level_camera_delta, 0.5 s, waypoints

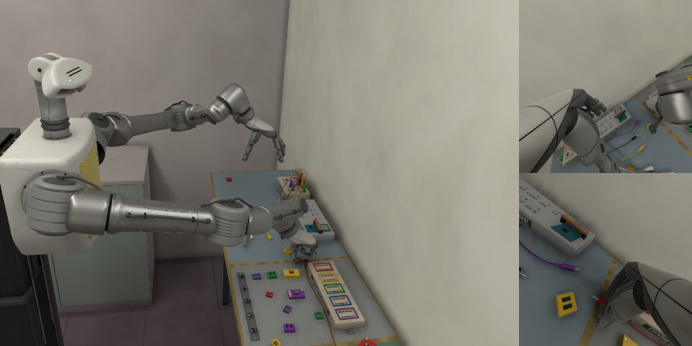R 196 896 1206, 0 100 0, 98 0 18, 0, tips 18 42 122, 19 62 123, 7 47 75, -11 44 66. L 43 567 1330, 0 100 0, -98 0 -18, 104, tips 9 10 133, 25 -112 135, 7 -113 135, -11 -113 131. Base. Camera 901, 2 42 91, 100 -5 0

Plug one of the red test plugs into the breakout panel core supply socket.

R496484520t503523488i505479487m500500494r500501495 L500500500 B500500500
